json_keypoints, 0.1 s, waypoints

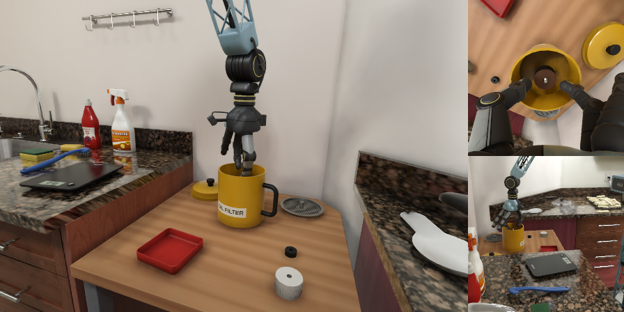R 550 -563 168, 3 0 -100, 98 22 3, 54, tips 0 -40 176, 30 124 157, 0 37 178, -30 124 157. Camera -112 -523 368, 97 -2 -25, -2 -100 3
{"arm": {"points": [546.3, -563.2, 287.6, 514.1, -571.0, 166.5, 586.0, -554.9, 168.8], "thumb": [0.0, -39.7, 175.8], "index": [30.3, 124.4, 157.1], "middle": [0.0, 37.4, 177.9], "ring": [-30.3, 124.2, 156.9]}}

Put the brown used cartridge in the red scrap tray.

{"arm": {"points": [546.4, -563.4, 263.6, 514.1, -571.4, 142.5, 585.9, -554.6, 144.8], "thumb": [0.0, -40.2, 175.7], "index": [30.3, 124.2, 157.8], "middle": [0.0, 37.5, 177.8], "ring": [-30.3, 124.4, 156.7]}}
